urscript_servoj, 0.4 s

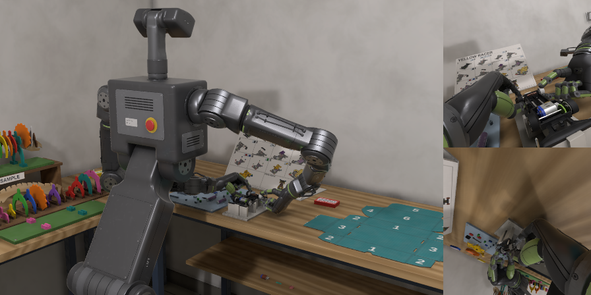R joints 48 64 -89 93 140 -42 77, 378 -184 43, 5 100 1, -3 1 -100, 6, tips 16 31 124, 16 59 126, 7 45 63, -10 43 56, -22 42 51. L joints 4 14 -62 101 -66 -34 101, 383 -110 46, 51 -56 -65, -76 7 -65, 8, tips 17 -31 124, 16 -63 125, 7 -45 62, -10 -43 56, -22 -41 51. Torso joints 457. Base. Camera -1182 -1092 664, 80 56 -23, 57 -82 0
servoj([0.8382, 1.1254, -1.5599, 1.6148, 2.4366, -0.7411, 1.3421]) # right
rq_move(240) # right
set_thumb([0.016, 0.031, 0.124]) # right
set_index([0.016, 0.059, 0.126]) # right
set_middle([0.007, 0.045, 0.063]) # right
set_ring([-0.010, 0.043, 0.056]) # right
set_little([-0.022, 0.042, 0.051]) # right
servoj([0.0694, 0.2413, -1.0780, 1.7610, -1.1493, -0.5847, 1.7601]) # left
rq_move(235) # left
set_thumb([0.017, -0.031, 0.124]) # left
set_index([0.016, -0.063, 0.125]) # left
set_middle([0.007, -0.045, 0.062]) # left
set_ring([-0.010, -0.043, 0.056]) # left
set_little([-0.022, -0.041, 0.051]) # left
set_torso([0.457])
set_base([0.000, 0.000, 0.0000])

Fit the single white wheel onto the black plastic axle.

servoj([0.8373, 1.1229, -1.5602, 1.6169, 2.4344, -0.7367, 1.3445]) # right
rq_move(255) # right
set_thumb([0.016, 0.039, 0.122]) # right
set_index([0.017, 0.050, 0.124]) # right
set_middle([0.007, 0.045, 0.064]) # right
rq_move(255) # left
set_thumb([0.018, -0.048, 0.119]) # left
set_index([0.018, -0.046, 0.120]) # left
set_little([-0.021, -0.041, 0.051]) # left
set_base([0.000, 0.000, 0.0003])
